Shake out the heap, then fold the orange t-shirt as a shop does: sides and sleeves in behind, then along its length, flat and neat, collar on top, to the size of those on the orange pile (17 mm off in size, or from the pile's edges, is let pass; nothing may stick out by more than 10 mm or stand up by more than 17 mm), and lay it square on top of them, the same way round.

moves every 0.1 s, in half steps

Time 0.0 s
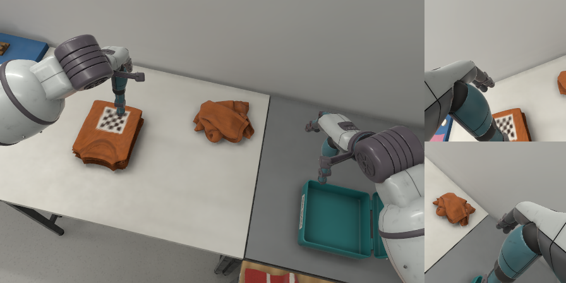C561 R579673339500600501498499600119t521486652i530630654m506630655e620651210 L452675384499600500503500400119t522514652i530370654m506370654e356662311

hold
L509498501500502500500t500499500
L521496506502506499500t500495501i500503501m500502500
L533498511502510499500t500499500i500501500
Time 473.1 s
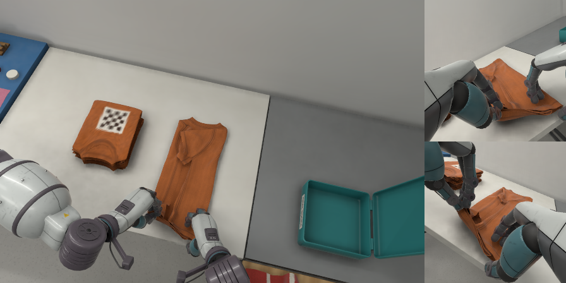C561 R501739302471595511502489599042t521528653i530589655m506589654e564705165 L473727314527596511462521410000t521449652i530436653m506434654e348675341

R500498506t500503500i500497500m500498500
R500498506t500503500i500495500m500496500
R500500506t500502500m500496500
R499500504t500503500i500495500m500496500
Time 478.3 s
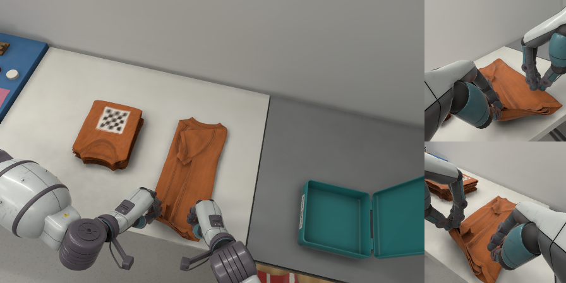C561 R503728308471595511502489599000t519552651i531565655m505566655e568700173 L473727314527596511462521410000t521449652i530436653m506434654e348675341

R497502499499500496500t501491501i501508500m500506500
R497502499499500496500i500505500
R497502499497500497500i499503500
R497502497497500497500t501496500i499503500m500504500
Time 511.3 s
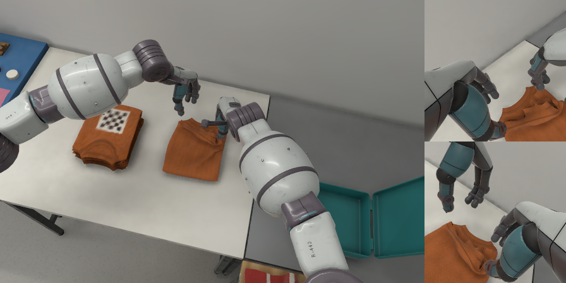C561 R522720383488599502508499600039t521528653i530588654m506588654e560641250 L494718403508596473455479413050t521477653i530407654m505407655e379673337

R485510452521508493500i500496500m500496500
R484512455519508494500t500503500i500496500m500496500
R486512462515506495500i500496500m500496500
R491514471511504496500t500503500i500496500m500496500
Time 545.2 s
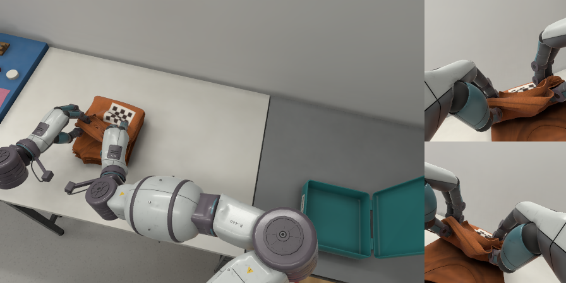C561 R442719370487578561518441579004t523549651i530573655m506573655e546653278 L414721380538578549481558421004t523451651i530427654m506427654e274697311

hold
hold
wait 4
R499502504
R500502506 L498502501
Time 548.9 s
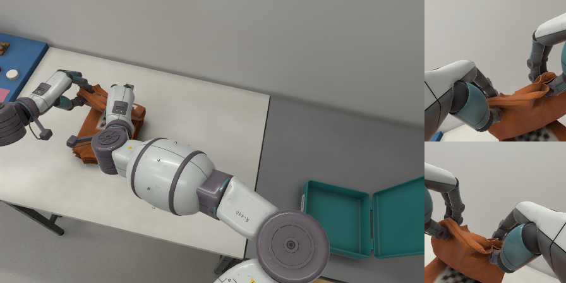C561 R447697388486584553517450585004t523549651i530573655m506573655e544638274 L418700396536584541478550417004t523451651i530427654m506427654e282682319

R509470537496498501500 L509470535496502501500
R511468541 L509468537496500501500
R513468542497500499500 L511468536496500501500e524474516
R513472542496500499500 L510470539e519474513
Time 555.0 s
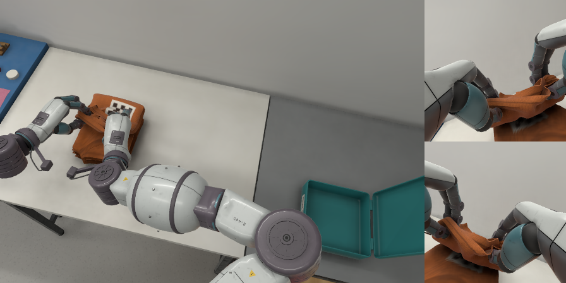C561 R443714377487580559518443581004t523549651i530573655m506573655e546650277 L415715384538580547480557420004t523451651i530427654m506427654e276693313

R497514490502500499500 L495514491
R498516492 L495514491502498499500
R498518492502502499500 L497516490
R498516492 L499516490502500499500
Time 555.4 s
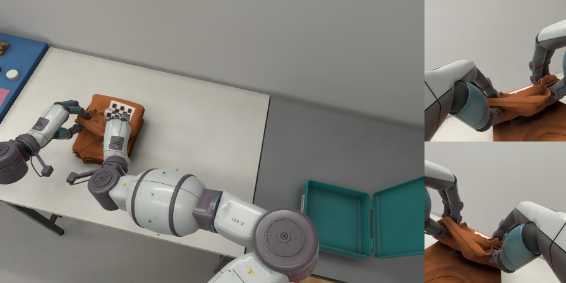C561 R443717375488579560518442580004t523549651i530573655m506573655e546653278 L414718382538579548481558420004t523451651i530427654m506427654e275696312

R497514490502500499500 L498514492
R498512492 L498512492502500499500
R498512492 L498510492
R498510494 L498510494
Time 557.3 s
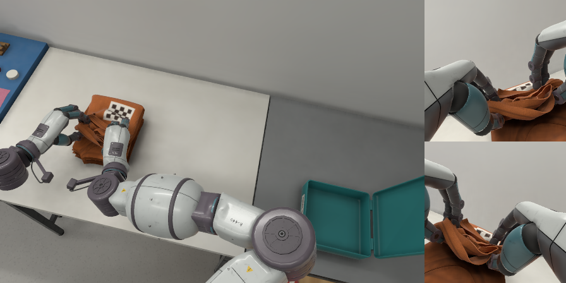C561 R442720373488579561518442579018t521539654i530577655m506577655e546655279 L413721380538578549481559421020t521463653i530423654m505423654e274699311

R499496496i500503500m500503500 L499496496
R501494496 L498496494t500502500i500497500m500496500
R500494494t500496500i500504500m500504500 L498494494t500503500i500496500m500497500e496488499
R500494494498500501500t500498500i500502500m500502500 L498494494498500501500m500497500
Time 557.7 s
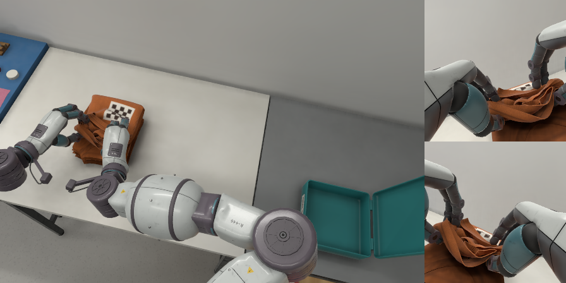C561 R442719371488579561518442579026t521535654i530581655m506581655e546655278 L413720379538578549481559421027t521465653i530419654m505419654e273698311

R501496496t500495500i500504500m500504500 L499494496t500504500i500496500m500496500
R499496496t501499500i500501500m500501500 L497498497m500497500
R499496496t501496500i500504500m500504500 L497496497498500501500t500505500i500495500m500495500
R498494494498500501500t500499500i500501500m500501500 L498494494t500502500i500498500m500498500
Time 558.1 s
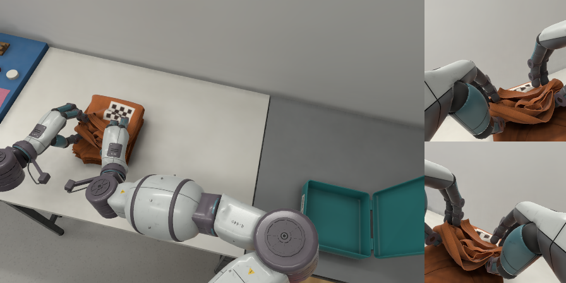C561 R442718371487579560518442580032t521532654i530584655m506584655e546654278 L412719378538579548481557420036t521470653i530414654m505414654e273696310

R500496494t500496500i500504500m500504500 L498494494t500505500i500495500m500495500
R500496494t500499500i500501500m500501500 L498496494t500502500i500498500m500498500
R501496496t500496500i500504500m500504500 L499496496498502501500t501505500i500495500m500495500
R499496496497500499500t500499500i500501500m500501500 L499496496t501502500i500498500m500498500
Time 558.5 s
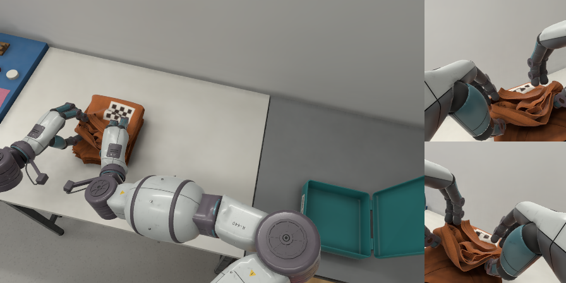C561 R442717369487579559518443580037t521530654i530586655m506587655e547653277 L412719377538580547480557420042t521473653i530411654m505410654e272696310

R499496496t500496500i500504500m500504500 L496494495t500505500i500495500m500496500
R498494494t500499500i500501500m500501500 L496494495498500501500t500502500i500498500m500498500
R500494494t500495500i500504500m500504500 L499496496t500505500i500495500m500495500
R501496496498500501500t500499500i500501500m500501500 L501496496t500502500i500498500m500498500
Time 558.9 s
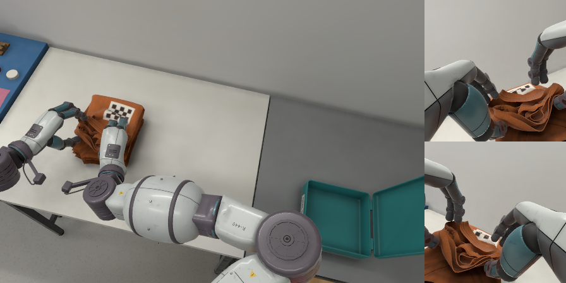C561 R442716368488580558518444581045t521526654i530590655m506590655e547652277 L412717376538580546480556420052t521478653i530405654m505405654e272695310

R501496496t500496500i500504500m500504500 L498496494t500505500i500496500m501495500
R499494496t500499500i500501500m500501500 L498496494498500501500t500502500i500499500m501499500
R498496494t500496500i500504500m500504500 L498496494t500505500i500495500m500496500
R498496494498498501500t500499500i500501500m500501500 L499496496t500502500i500498500m500499500
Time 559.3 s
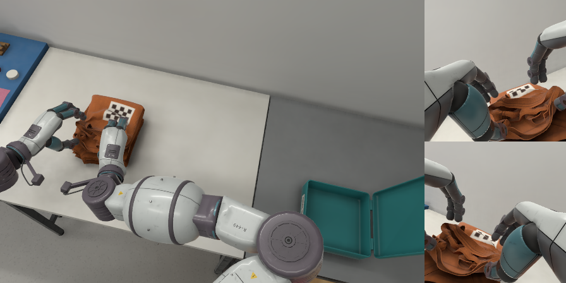C561 R441715367487581558518445581050t521523654i530593655m506594655e547651276 L411716375537581546480555419060t521482653i530402654m506402654e271694310

R501496496t501495500i500504500m500504500 L499496496t500505500i500495500m500495500
R501496496t501498500i500501500m500501500 L499496496498500501500t500502500i500499500m500498500
R498496494t500495500i500504500m500504500 L498496494t500505500i500496500m500495500
R498496494498500501500t500499500i500501500m500501500 L498496494t500502500i500498500m500499500
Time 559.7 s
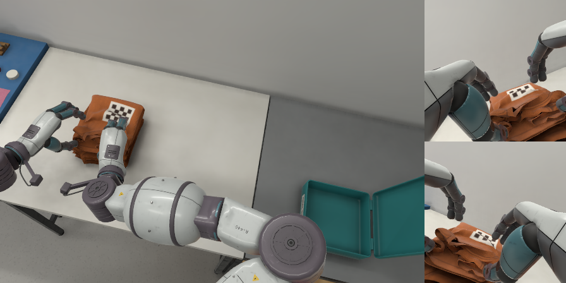C561 R441714366487581557517445582056t521520654i530596655m505596655e548650275 L411716374537581545480555419066t521485653i530399654m506399654e271693309

R499496496t500496500i500504500m500504499 L497494497t500505500i500495500m500496500
R501496496t500499500i500501500m500501499 L499494496499500503500t501502500i500498500m500498500
R501494496t500495500i500505500m500505500 L498496494t501505500i500496500m500495500
R501494496497500499500t500498500i500502500m500501500 L498496494498502501500t500502500i500499500m500498500
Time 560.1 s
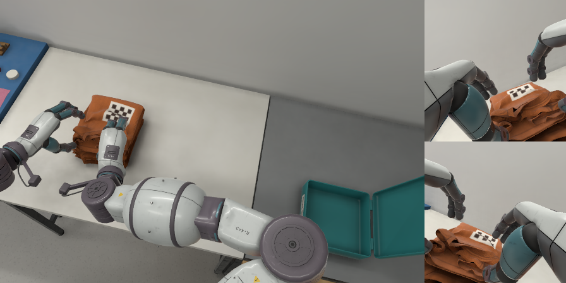C561 R441713365486582556517446582064t521516654i530600655m505600655e548649274 L410715372536582544479554418075t522490653i530394654m506394654e271692309

R499496496t500495500i500505500m500504500 L499496496t500505500i500495500m500495500
R497496497t500494500i500506500m500506500 L499496498t500507500i500493500m500493500
Rt500491500i500509500m500510500 L499498498t500510500i500490500m500490500
Rt500489500i500510500m500511500
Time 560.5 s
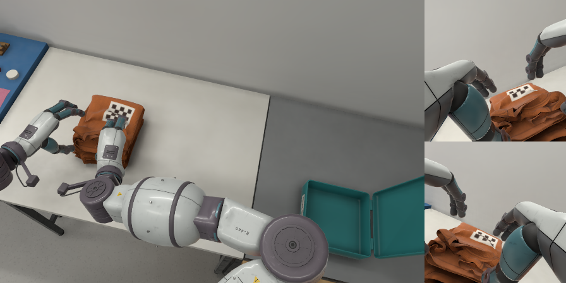C561 R441713364487582556517447583079t521508654i530608655m505608655e548648274 L410714372537582544479553418092t521498653i530386655m506385655e270692309

Rt500489500i500510500m500510500
hold
hold
hold
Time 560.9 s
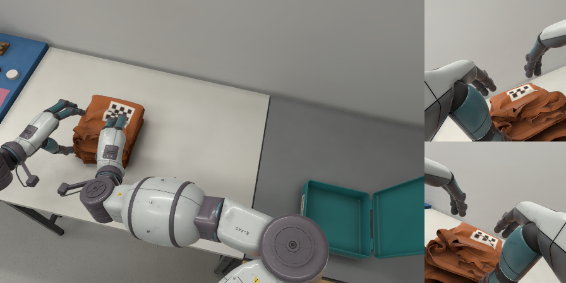C561 R441713364487582556517447583097t521499654i530616655m505616655e548648274 L410714372537582544479553418097t521501653i530384654m506383654e270692309

L495498504504498499500
L489494505508498498500
L485492507511496496500e491502490
L483490507514496498500
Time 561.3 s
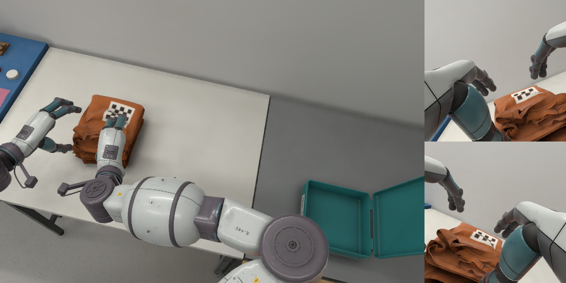C561 R441713364487582556517447583097t521499654i530616655m505616655e548648274 L408712373537578550482559421097t521501653i530384654m506383654e269693308

L486490509514496498500
L488492508514496498500
L490494507514496498500
L492494509512496498500
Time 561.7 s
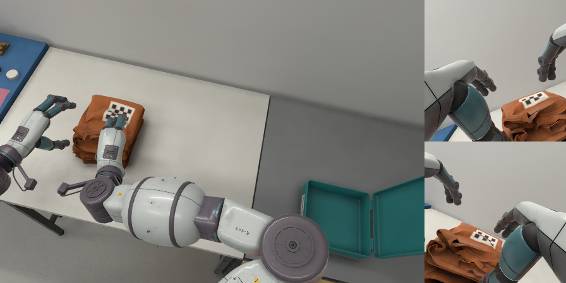C561 R441713364487582556517447583097t521499654i530616655m505616655e548648274 L405710375537572559484567427097t521501653i530384654m506383654e267695305

L498496513510496499500
L501500516510496499500
L504500520508494500500
L505500524509494501500
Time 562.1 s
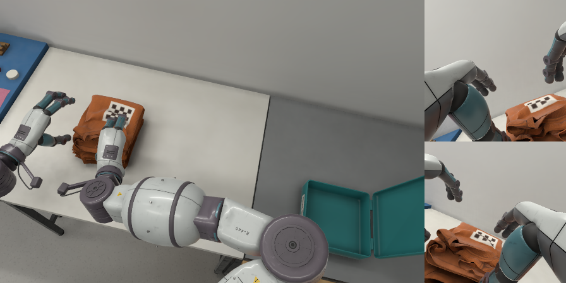C561 R441713364487582556517447583097t521499654i530616655m505616655e548648274 L406709380535568565487572432097t521501653i530384654m506383654e269698306

L507500521507496502500
L505502515504498501500e511500509
L506502506
L511502501
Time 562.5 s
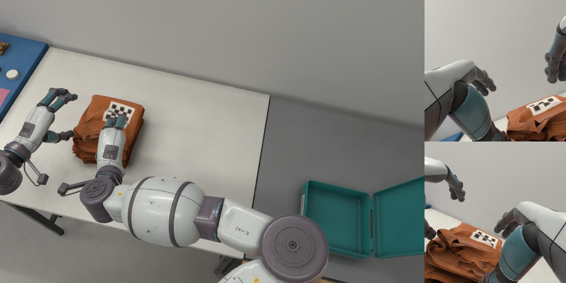C561 R441713364487582556517447583097t521499654i530616655m505616655e548648274 L407710382533566567488574433097t521501653i530384654m506383654e271698308

L518504498
L520506498
L518506497
L514506498
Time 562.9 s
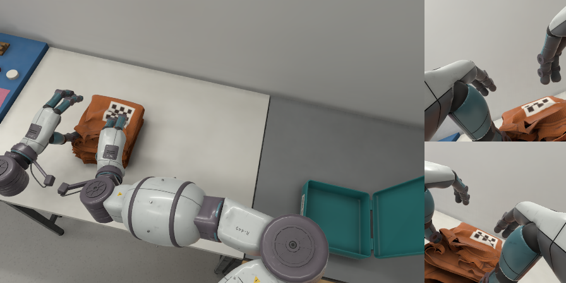C561 R441713364487582556517447583097t521499654i530616655m505616655e548648274 L411711382534566567488574433097t521501653i530384654m506383654e274700311

L514506498
L512506498
L512506498
L511506496e511502507
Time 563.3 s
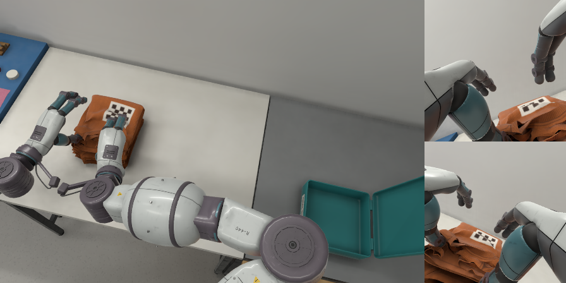C561 R441713364487582556517447583097t521499654i530616655m505616655e548648274 L413712381534566567488574433097t521501653i530384654m506383654e277702312

L508502498e508496506
hold
L500500500
hold
hold
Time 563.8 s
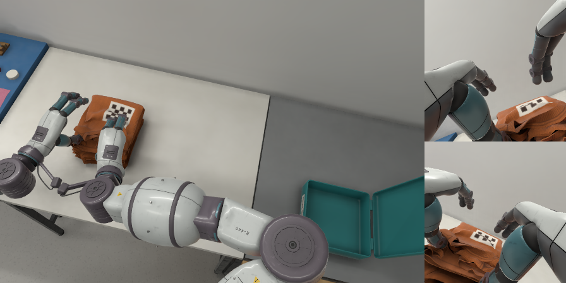C561 R441713364487582556517447583097t521499654i530616655m505616655e548648274 L414713381533566567488574433097t521501653i530384654m506383654e278701313

R502498499498500501500 L497498490
R502496499t500501500i500499500m501499500 L497496482498500501500
R500494500496498501500t501505501i499497501m501498500 L497494478
R501494502494498502500t500501500i500499500m500499500 L498494480496500501500
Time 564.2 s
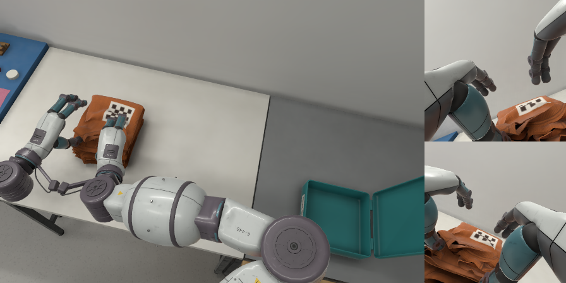C561 R441712364486583554517448584095t521500654i530615655m506615655e548648273 L414712378533567567488573433097t521501653i530384654m506383654e277701313

R504492505492498500500 L498494486492500502500
R505490509489498499500t500503500i500498500m500499500 L498490492490502503500t500499500i500501500m500501500
R505488515487498500500t500500499i500500499 L499486496484504503500t500496500i500503500
R504490520488498502500t500502500i500497500m500497500 L497484497478506505500t500499500i500502500e495460504
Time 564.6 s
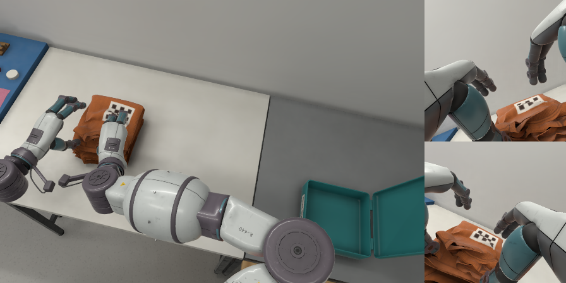C561 R442711366485587547516455588091t521503654i530613655m506614655e548644272 L413710376533572561485567428095t521500653i530385654m506384654e276698313

R507490523486498502500t500499500i500501500m500499500 L497486499476506505500t500498500i500502500m500501500e493454504
R508492525484496501500t500507501i500496501m500497500 L501490502476506505500t500494501i500504501m500503500e497458505
R507494529482496502500t500500499i500499500m500499500 L503490510475506506500t500498500i500501500
R506500534482496503500t500502500i500497500m500496500 L503492518473508506500t500497500i500503500m500501500
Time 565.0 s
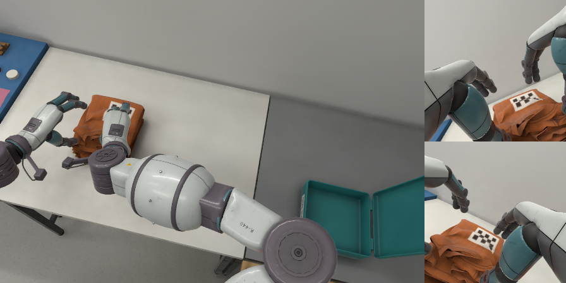C561 R443709370484591538514464592087t521505654i530612655m506612655e547639271 L413708375532582547480555419089t521496654i530388655m506386654e276689314

R507504537480498504500t500501499m500496500 L508494525471508507500t500502500i500499500m500501500
R511504541480498504500t500504500i500497500m500495500 L512494532471508507500t500499500i500501500m500501500
R510504539480498504500 L513494536471508507500t500494500i500504500m500503500
R507506537482498503500t500505500i500497500m500496500 L513496536473506506500t500498500i500503500e528466523
